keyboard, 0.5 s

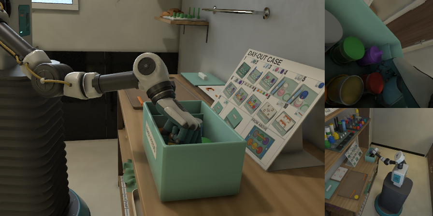R 53 336 591, -13 94 -33, 90 -2 -43, 30, tips 5 15 123, 27 75 125, 6 45 63, -10 43 56, -22 41 51. Base. Camera 1186, 2 34 94, 100 -4 0

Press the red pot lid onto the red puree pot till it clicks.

> d1 r10 z5 thumb -12 -42 10 index 8 38 12 middle 0 0 1
